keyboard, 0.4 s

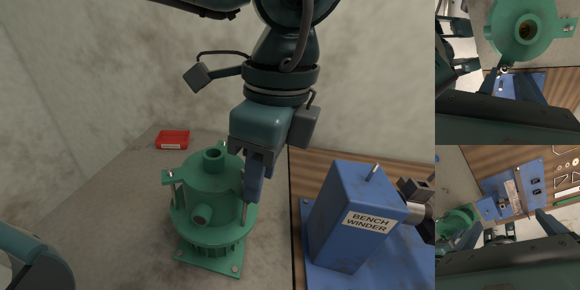R 329 37 206, 0 100 0, 93 0 -36, 110. L 58 188 188, 0 100 0, 52 0 85, 42. Base. Head 21 34. Camera 419, 0 57 82, 100 0 0

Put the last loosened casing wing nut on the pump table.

L> a15 w1 x40
